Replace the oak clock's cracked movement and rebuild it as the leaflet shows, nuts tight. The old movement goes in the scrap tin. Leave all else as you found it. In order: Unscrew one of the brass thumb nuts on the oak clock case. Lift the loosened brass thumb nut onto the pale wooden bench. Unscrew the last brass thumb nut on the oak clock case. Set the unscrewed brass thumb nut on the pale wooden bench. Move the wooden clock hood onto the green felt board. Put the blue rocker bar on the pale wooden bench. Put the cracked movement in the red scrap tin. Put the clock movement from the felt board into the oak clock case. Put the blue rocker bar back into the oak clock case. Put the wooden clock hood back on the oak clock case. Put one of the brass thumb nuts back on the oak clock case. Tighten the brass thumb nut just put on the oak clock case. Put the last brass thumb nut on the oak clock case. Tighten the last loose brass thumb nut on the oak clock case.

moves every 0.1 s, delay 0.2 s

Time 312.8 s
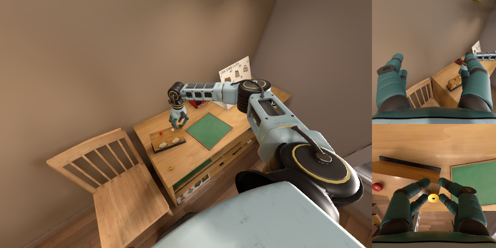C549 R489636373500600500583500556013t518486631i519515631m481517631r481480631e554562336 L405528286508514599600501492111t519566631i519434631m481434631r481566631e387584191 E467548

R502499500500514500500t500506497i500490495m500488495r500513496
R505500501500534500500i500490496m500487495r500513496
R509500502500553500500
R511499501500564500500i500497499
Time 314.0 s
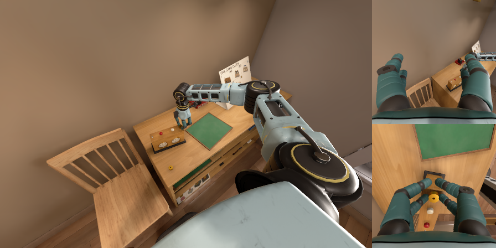C548 R496637372500600501548500412003t518490629i519508629m481517631r481482630e560562335 L405529286508514599600501492111t519566631i519434631m481434631r481566631e387584191 E467548

R500500489499569500500i500498499
R498500489499569500500t500496501i500506502m500495498r500502499
R496500490500569501500m500496499
R494500491500569500500t500497501i500504502m500494498r500504499
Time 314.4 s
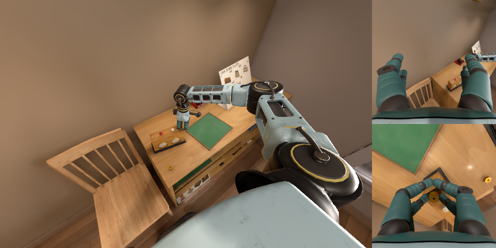C548 R496637368501600500468500405000t518492629i519505627m481517631r481482630e562562335 L405529286508514599600501492111t519566631i519434631m481434631r481566631e387584191 E467548

R492500493500569500500t500502499i500497499m500489496r500509497e494501501
R491500495499569500500t500505498i500493497m500486495r500511496e491501502
R492500497500558500500e491501502
R495500498500537500500t500502499i500496498
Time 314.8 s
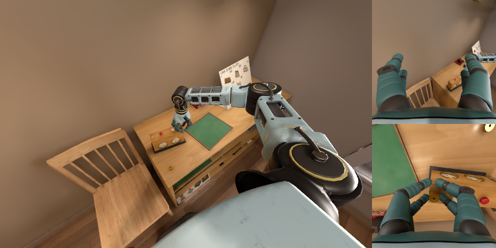C548 R494637365501600500409501460003t518490629i519509628m481518631r481482630e562563335 L405529286508514599600501492111t519566631i519434631m481434631r481566631e387584191 E467548

Rt500501500
Rt500496502i500506503m500495499r500502500
Rm500496499
Rt500497501i500504502m500494498r500504499
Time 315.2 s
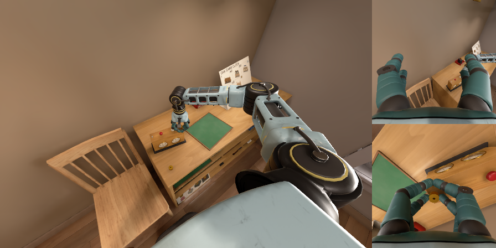C549 R492637365501600500400501501000t518492628i519506627m481517631r481482630e560563335 L405529286508514599600501492111t519566631i519434631m481434631r481566631e387584191 E467548

Rt500502499i500497498m500489496r500509497
Rt500505498i500493497m500486495r500511496
Rm500487495r500511496
Rt500502499
R502499500500499501500t500498501i500502501m500491497r500507498
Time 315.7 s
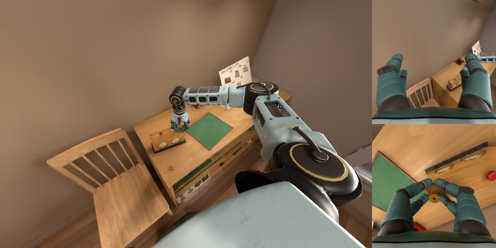C549 R492637365501600500400501501001t518491629i519507628m481517631r481482630e560563335 L405529286508514599600501492111t519566631i519434631m481434631r481566631e387584191 E467548

R502498500500495501500t500491502i500510503m500499499r500501500
R505498500500476500500t500486503i500517504m500505501r500495501
R509498501500455500500i500516503m500506501r500495501
R511499503500439500500t500492501m500506501r500494501
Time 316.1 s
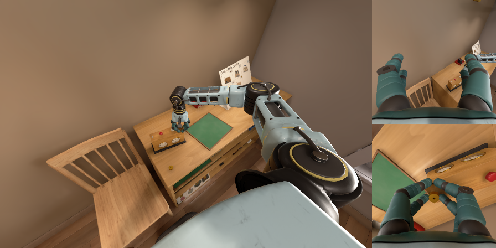C549 R492637365500600500400500497006t518487630i519510629m481518631r481482630e560563335 L405529286508514599600501492111t519566631i519434631m481434631r481566631e387584191 E467548

R510499504500433500500m500503500r500497500
R508500506500432500500
R507500508501431500500e499497501
R505500509501431500500e498496501
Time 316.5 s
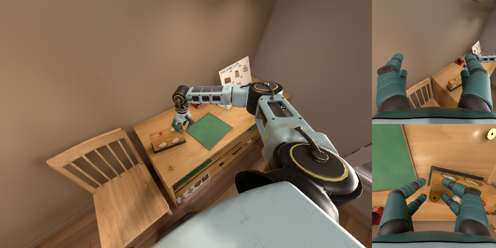C549 R495636366500600500426500433029t518477631i519523631m481523631r481477631e562563335 L405528286508514599600501492111t519566631i519434631m481434631r481566631e386584191 E467548

R503499510501431500500
R501499510500431500500
R499499510500431500500
R496499509500431500500
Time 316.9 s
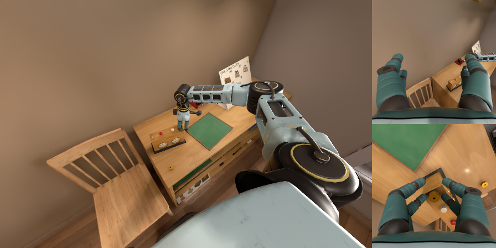C549 R497637369500600500499500400030t518477631i519523631m481523631r481477631e562562335 L405529286508514599600501492111t519566631i519434631m481434631r481566631e387584191 E467548

R494499508501431500500
R492499507501431500500
R491499505501431500500
R490499503500431500500
